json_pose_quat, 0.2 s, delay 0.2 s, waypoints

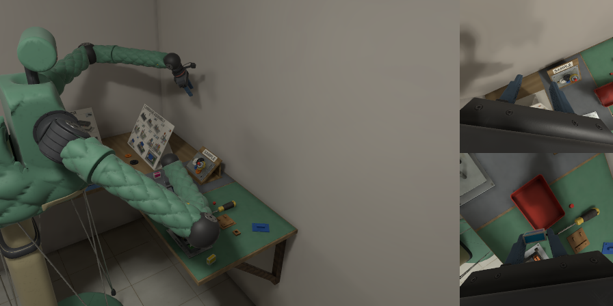R 571 -137 151, 31 14 -94, 91 -34 25, 42. L 865 245 495, 52 0 -85, -54 -77 -33, 56. Base. Camera -128 -1397 1177, 54 68 -49, 80 -60 4
{"right": {"position": [0.571, -0.137, 0.151], "rotation": [0.034, 0.800, 0.573, 0.172], "gripper": 0.042}, "left": {"position": [0.865, 0.245, 0.495], "rotation": [0.092, -0.905, 0.327, -0.255], "gripper": 0.056}, "base": [0.000, 0.000, 0.000]}

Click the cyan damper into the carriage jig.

{"right": {"position": [0.547, -0.190, 0.145], "rotation": [0.017, 0.771, 0.621, 0.144], "gripper": 0.033}, "left": {"rotation": [0.090, -0.906, 0.326, -0.255]}}
